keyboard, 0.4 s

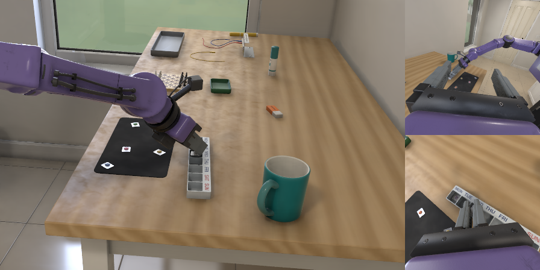R 14 462 862, 51 72 47, 68 0 -73, 10. L -216 198 1160, 34 7 -94, -94 2 -34, 94. Camera 499, 2 45 89, 100 -6 0

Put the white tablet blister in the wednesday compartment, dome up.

R> f2 z15
